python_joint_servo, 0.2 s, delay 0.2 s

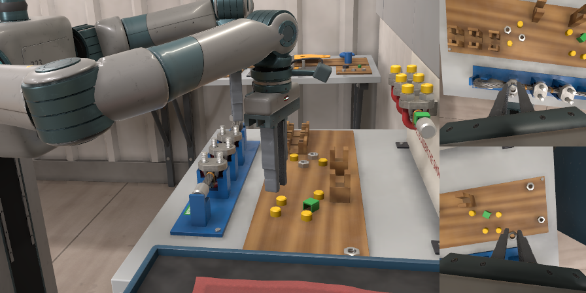R joints 93 33 -83 86 -89 99 -112, 678 -197 95, 1 -1 -100, -25 -97 0, 23. L joints 100 34 -86 113 -79 95 -81, 534 125 126, 0 0 -100, 32 -95 0, 23. Torso joints 613. Camera 818 -1006 447, -27 91 -33, 96 26 -6
right.servo_j([1.625, 0.571, -1.450, 1.503, -1.551, 1.720, -1.958])
right.gripper.move(0.023)
left.servo_j([1.748, 0.585, -1.502, 1.970, -1.377, 1.664, -1.422])
left.gripper.move(0.023)
torso.move(0.613)

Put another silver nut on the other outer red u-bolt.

right.servo_j([1.658, 0.493, -1.398, 1.774, -1.449, 1.768, -2.040])
right.gripper.move(0.000)
left.gripper.move(0.000)
